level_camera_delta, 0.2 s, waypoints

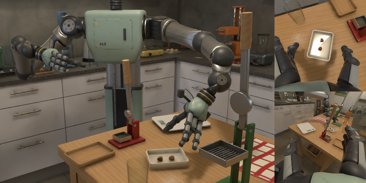R -272 247 1294, 90 21 -37, -33 -22 -92, 126, tips 0 -75 145, 23 74 147, 0 74 147, -23 74 147. L 122 422 953, -65 73 -23, -26 8 96, 122, tips 0 71 145, 23 -103 129, 0 -69 147, -23 -103 129. Camera 517, 0 27 96, 100 1 0

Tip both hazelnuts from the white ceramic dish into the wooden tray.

R500500500500500500500 L500500500500500500501t500500500i500500500m500500500r500500500
